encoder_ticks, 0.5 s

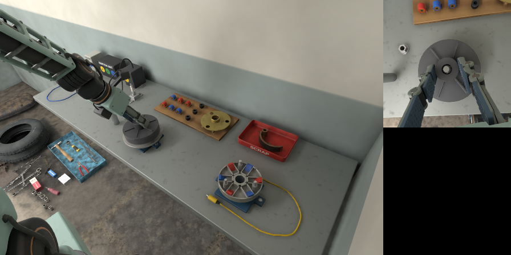R joints -65 15 -22 126 -26 18 -127, 416 296 92, 44 12 -89, 26 -97 0, 41. Torso joints 332. Camera 164 -288 588, 47 57 -68, 71 -70 -10
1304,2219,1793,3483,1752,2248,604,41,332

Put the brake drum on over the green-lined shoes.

1315,2220,1804,3480,1764,2253,591,56,332
